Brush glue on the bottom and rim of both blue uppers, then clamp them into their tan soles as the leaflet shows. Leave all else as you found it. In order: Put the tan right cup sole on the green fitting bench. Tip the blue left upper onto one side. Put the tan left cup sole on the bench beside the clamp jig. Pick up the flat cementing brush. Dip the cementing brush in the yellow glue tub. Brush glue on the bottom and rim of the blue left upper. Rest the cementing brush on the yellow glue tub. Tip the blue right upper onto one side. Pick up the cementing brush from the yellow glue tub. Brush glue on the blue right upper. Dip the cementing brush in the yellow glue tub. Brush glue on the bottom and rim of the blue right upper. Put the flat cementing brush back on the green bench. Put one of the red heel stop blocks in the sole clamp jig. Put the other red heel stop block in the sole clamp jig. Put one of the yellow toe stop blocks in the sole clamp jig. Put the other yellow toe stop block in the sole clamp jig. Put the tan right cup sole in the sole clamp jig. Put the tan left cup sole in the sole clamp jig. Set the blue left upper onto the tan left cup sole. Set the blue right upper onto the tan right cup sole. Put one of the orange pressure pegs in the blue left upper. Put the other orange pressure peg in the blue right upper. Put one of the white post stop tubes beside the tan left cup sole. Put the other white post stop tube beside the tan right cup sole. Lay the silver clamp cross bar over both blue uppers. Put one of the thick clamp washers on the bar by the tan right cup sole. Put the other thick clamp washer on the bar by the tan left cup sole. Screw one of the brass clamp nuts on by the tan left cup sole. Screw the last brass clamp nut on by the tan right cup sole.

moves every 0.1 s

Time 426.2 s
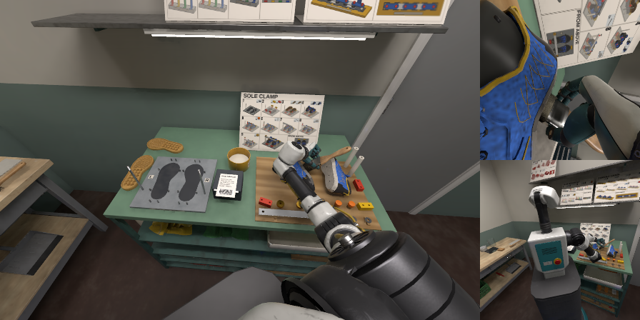C546 R585648391577562487517500599045t516516624i523576626m506576625r490543556l478542551e563621297 E470545

R504500479
R505500479
R505502480
R505502480
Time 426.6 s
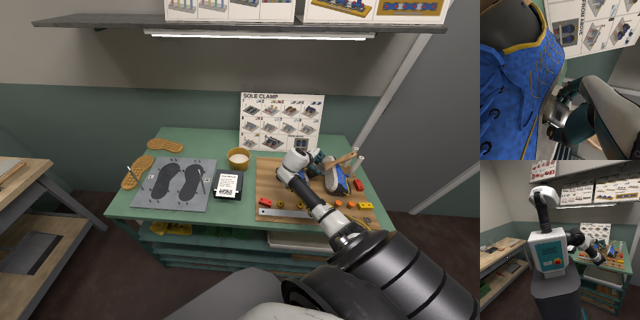C546 R588650383577562487517500598045t514516624i523576626m506576625r490543556l478542551e571621290 E470545

R504501480
R504500480
R503499481
R502498482
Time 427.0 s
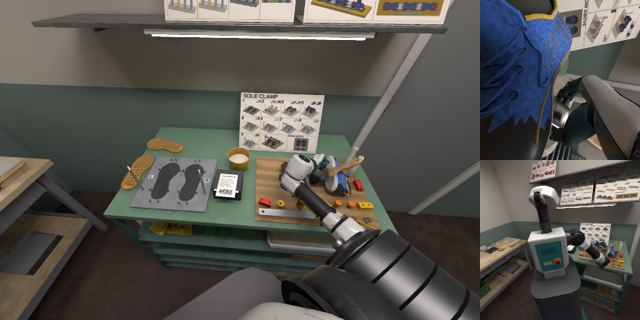C546 R589650375577562487517500599045t514516624i523576626m506576625r490543556l478542551e578619284 E470545

R500498483
R498497484
R497495485
R496494486
